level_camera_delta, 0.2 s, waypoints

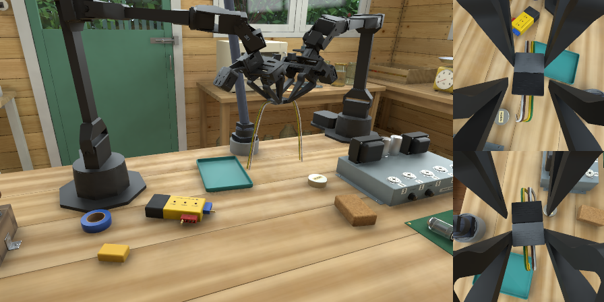R 119 169 735, 45 86 24, 49 -1 -87, 34. L 154 168 756, -49 82 -29, -49 2 87, 47. Camera 1203, 0 39 92, 100 -1 0

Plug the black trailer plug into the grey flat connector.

R499501500500499500495 L500499501500499499506
